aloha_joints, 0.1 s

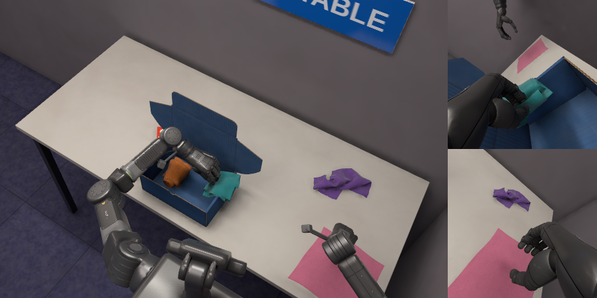R joints 78 59 -67 124 56 -85 62, 461 -222 987, 0 0 -100, 100 -1 0, 40, tips 15 19 124, 21 74 125, 4 74 125, -12 75 122, -28 77 109. L joints 51 52 -39 78 116 -81 -79, 494 260 919, 10 -33 -94, 2 94 -33, 0, tips 16 -47 121, 21 -60 126, 3 -57 125, -13 -52 122, -27 -54 109. Torso joints 282. Base. Camera -252 -183 2297, 52 28 -81, 52 -86 4
[0.885, 0.901, -0.672, 1.363, 2.028, -1.408, -1.386, 0.00, 0.016, -0.047, 0.121, 0.021, -0.060, 0.126, 0.003, -0.057, 0.125, -0.013, -0.052, 0.122, -0.027, -0.054, 0.109, 1.354, 1.022, -1.176, 2.165, 0.972, -1.486, 1.090, 0.42, 0.015, 0.019, 0.124, 0.021, 0.074, 0.125, 0.004, 0.074, 0.125, -0.012, 0.075, 0.122, -0.028, 0.077, 0.109, 0.282, 0.000, 0.000, 0.000]

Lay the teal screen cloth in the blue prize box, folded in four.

[0.886, 0.909, -0.684, 1.339, 1.997, -1.423, -1.411, 0.00, 0.019, -0.068, 0.110, 0.020, -0.040, 0.118, 0.004, -0.050, 0.122, -0.013, -0.052, 0.122, -0.027, -0.054, 0.109, 1.354, 1.021, -1.176, 2.165, 0.972, -1.486, 1.090, 0.42, 0.015, 0.019, 0.124, 0.021, 0.074, 0.125, 0.004, 0.074, 0.125, -0.012, 0.075, 0.122, -0.028, 0.077, 0.109, 0.282, 0.000, 0.000, 0.000]
